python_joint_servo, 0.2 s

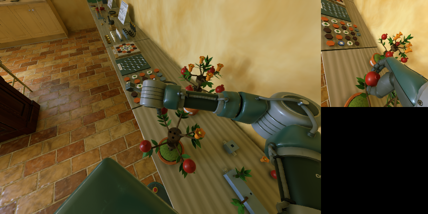R joints 87 -5 -92 108 51 -98 103, 393 214 1157, -2 -1 -100, 99 13 -2, 41, tips 15 16 124, 24 72 125, 6 72 125, -10 42 56, -22 41 51. Torso joints 881. Base. Camera 116 41 1595, 50 34 -79, 56 -83 0
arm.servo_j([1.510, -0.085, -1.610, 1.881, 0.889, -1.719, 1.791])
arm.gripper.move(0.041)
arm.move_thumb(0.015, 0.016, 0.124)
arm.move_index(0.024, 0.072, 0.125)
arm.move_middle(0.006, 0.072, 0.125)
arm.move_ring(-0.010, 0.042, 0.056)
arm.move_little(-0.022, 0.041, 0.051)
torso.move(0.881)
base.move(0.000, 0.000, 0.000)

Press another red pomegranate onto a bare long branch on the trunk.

arm.servo_j([1.509, -0.082, -1.611, 1.886, 0.888, -1.720, 1.793])
arm.gripper.move(0.026)
arm.move_thumb(0.017, 0.037, 0.121)
arm.move_index(0.023, 0.062, 0.123)
arm.move_middle(0.006, 0.062, 0.122)
